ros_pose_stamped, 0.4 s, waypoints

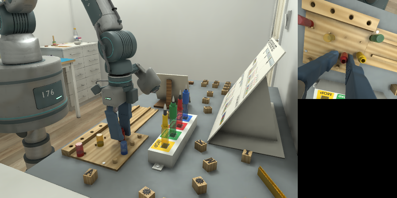R 602 -131 29, 0 0 -100, 1 100 0, 26. Base. Camera 915 -613 336, -40 85 -34, 91 42 -2
pose: {position: {x: 0.6024, y: -0.1312, z: 0.0293}, orientation: {x: 0.005, y: 1.000, z: 0.002, w: 0.002}}
gripper: {position: 0.0258}
base: {forward: 0.0000, left: 0.0000, turn_left: 0.000}

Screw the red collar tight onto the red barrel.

pose: {position: {x: 0.6024, y: -0.1309, z: 0.0299}, orientation: {x: 0.005, y: 1.000, z: 0.002, w: 0.002}}
gripper: {position: 0.0158}
base: {forward: 0.0002, left: -0.0002, turn_left: 0.000}
